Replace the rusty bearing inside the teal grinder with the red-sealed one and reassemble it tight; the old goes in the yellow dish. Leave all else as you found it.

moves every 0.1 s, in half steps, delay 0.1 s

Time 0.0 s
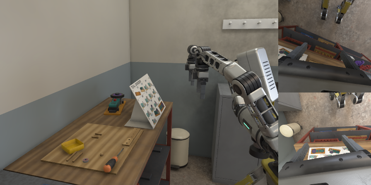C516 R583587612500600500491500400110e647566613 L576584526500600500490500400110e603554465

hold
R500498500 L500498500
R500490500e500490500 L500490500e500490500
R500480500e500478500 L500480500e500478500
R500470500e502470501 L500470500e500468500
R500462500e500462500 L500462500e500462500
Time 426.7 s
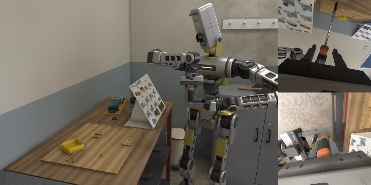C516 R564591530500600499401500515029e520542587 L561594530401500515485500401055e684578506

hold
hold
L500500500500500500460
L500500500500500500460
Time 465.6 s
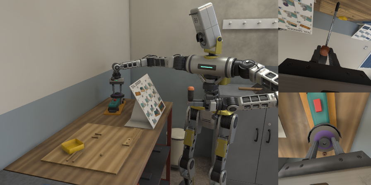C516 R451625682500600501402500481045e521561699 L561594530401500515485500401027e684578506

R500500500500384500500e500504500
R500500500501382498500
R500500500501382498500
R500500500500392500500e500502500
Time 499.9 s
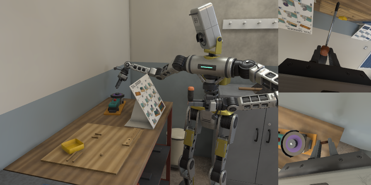C516 R447618713453587486471499596023e541589703 L561594530401500515485501401027e684577506

R530472422503500488500e514502504
R524466391504500486500e497496501
R520462379503500485500e482488498
R518462378503500485500e467482495
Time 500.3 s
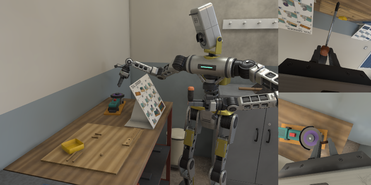C516 R453611692461592489471499596023e541588704 L561594530401500515485500401027e684577506

R518462378503498485500e458476491
R518460378503498485500
R518458378503500485500e444446490
R521460377504500486500
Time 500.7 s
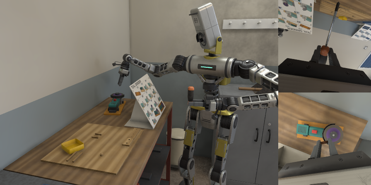C516 R457602666471595492471499596023e531580702 L561594530401500515485500401027e684577506

R521462377504500486500
R518460378502500487500
R517460380502500487500
R520458382503500485500
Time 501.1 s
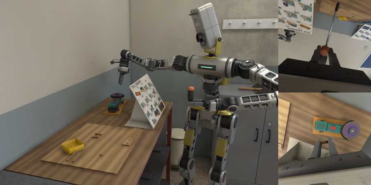C516 R462594640481598495471499596023e516566694 L561594530401500515485501401027e684577506

R520456382503500485500
R521450384504500486500
R522440390504498486500e452420416
R521432399503500488500
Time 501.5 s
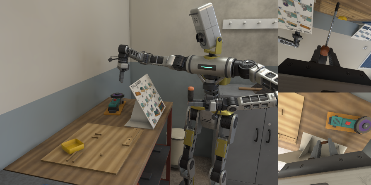C516 R467583615492600499470499595023e503550677 L561594530401500515485501401027e684577506

R520426415502500489500
R519436431502500489500
R513450451501500491500
R508468469
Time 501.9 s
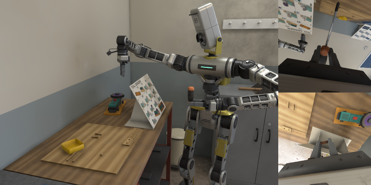C516 R470569600499600500471499596023e499538662 L561594530401500515485501401027e684578506

R503486488
hold
hold
R500500500
hold
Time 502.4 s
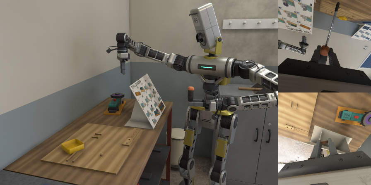C516 R471567598500600500471500596023e499536660 L561594530401500515485500401027e684577506

B500500505
B500500515
B500500528
R501500498 L501500498 B500500540
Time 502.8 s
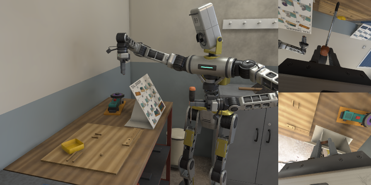C516 R472567592500600500467500594023e497536655 L565594527401500511489500401027e689578509

B500500550
R501500498 L503500499 B500500560
R501500498 B500500567
B500500572
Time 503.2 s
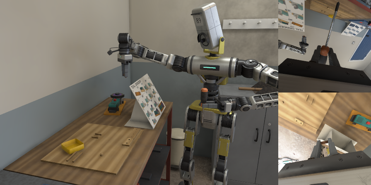C516 R478567566500600500451500587023e493536633 L582594519400500494506500400027e707577523

R501500498 B500500576
B500500577
B500500576
B500500572
